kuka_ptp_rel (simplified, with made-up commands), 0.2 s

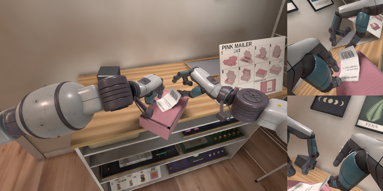R joints 91 66 -77 122 -24 -12 109, 715 -106 152, 48 60 -64, 57 34 75, 17, tips 22 31 153, 23 83 155, 9 54 93. L joints 86 43 -65 130 25 -65 54, 671 -14 114, 36 -20 -91, -79 45 -41, 14, tips 22 -41 153, 29 -75 154, 6 -75 154. Torso joints 411. Base. Head 4 41. Camera 229 6 511, 75 5 -66, 7 -100 0

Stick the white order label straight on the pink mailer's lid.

R: PTP_REL {A1 1.33, A2 -0.47, A3 -2.81, A4 3.51, A5 1.68, A6 -11.72, A7 -1.59}
R: GRIP(16.9)
L: PTP_REL {A1 2.22, A2 0.70, A3 0.17, A4 -1.02, A5 8.85, A6 0.91, A7 -3.18}
L: GRIP(30.8)
L: SET_thumb({thumb_x 0.0, thumb_y 6.6, thumb_z 0.0})
L: SET_index({index_x 0.0, index_y -6.8, index_z 0.0})
L: SET_middle({middle_x 0.0, middle_y -6.8, middle_z 0.0})
